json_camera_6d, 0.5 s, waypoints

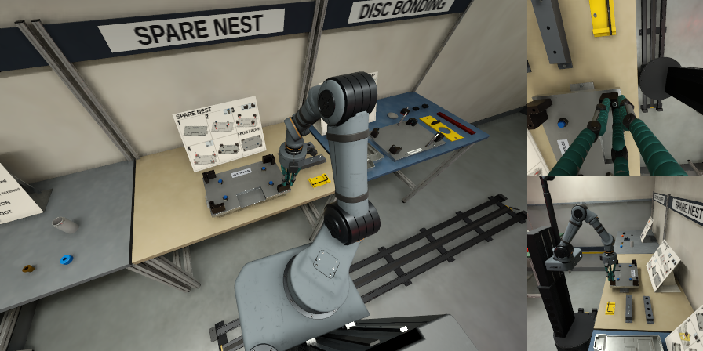R 108 26 843, 0 62 78, 85 41 -33, 19. Base. Head -17 52. Camera 784, 0 -62 -78
{"arm": {"position": [0.108, 0.026, 0.843], "rotation": [0.529, -0.665, 0.527, 0.849, 0.414, -0.329], "gripper": 0.019}, "base": [0.000, 0.000, 0.000], "head": [-0.291, 0.901]}

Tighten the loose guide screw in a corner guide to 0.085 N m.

{"arm": {"position": [0.108, 0.027, 0.844], "rotation": [0.615, -0.618, 0.490, 0.788, 0.482, -0.383], "gripper": 0.000}, "base": [0.000, 0.000, 0.000], "head": [-0.291, 0.901]}
